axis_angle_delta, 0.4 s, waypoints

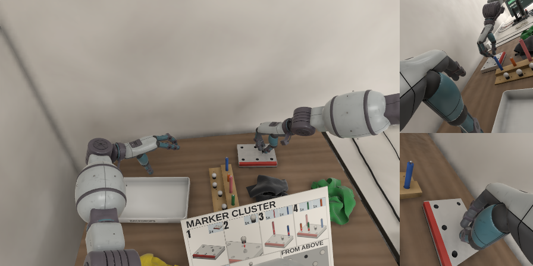R 812 -176 60, 7 5 -100, 88 47 9, 6, tips 22 47 152, 30 71 153, 6 75 154. L 823 250 121, 16 -47 -87, -27 83 -49, 119, tips 21 14 152, 30 -130 154, 6 -130 154. Base. Camera 28 240 931, 73 -14 -66, -24 -97 -6

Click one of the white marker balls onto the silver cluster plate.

right position: 0.0 0.0 -0.8; rotation: -0.24 0.97 0.06 0.3; gripper: 0.0; thumb: 0.2 2.3 -0.9; index: -0.1 -1.3 -0.5; middle: 0.1 -1.0 -0.5
left position: 0.1 0.0 0.0; thumb: 0.0 0.0 0.0; middle: 0.0 0.0 0.0
base: 0.0 0.0 0.0
